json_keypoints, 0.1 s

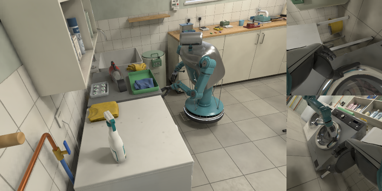R 241 -323 491, 38 28 -88, 72 51 47, 40, tips 15 20 125, 21 74 126, 4 74 125. L 489 -112 488, 83 15 -53, -18 98 -1, 56, tips 15 -11 124, 21 -82 126, 4 -83 125. Base. Camera 1150 1435 1555, -23 -81 -53, -94 33 -10
{"right": {"points": [196.1, -356.4, 597.1, 220.0, -338.6, 477.1, 263.0, -308.1, 505.0], "thumb": [14.6, 19.5, 124.5], "index": [21.0, 74.4, 125.7], "middle": [4.0, 73.9, 124.9]}, "left": {"points": [389.2, -130.2, 552.2, 482.2, -74.8, 488.0, 496.0, -149.4, 488.4], "thumb": [14.8, -11.5, 124.5], "index": [21.0, -82.3, 125.8], "middle": [3.9, -82.5, 125.4]}, "base": [0.0, 0.0, 0.000]}

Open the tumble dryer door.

{"right": {"points": [196.2, -356.4, 597.1, 220.0, -338.7, 477.0, 263.1, -308.0, 505.0], "thumb": [14.9, 18.8, 124.5], "index": [21.0, 74.3, 125.7], "middle": [4.0, 74.0, 124.9]}, "left": {"points": [395.3, -129.9, 547.6, 488.4, -74.2, 483.8, 502.2, -149.0, 484.0], "thumb": [14.8, -11.3, 124.5], "index": [21.0, -82.5, 125.8]}, "base": [0.2, 0.1, 0.000]}
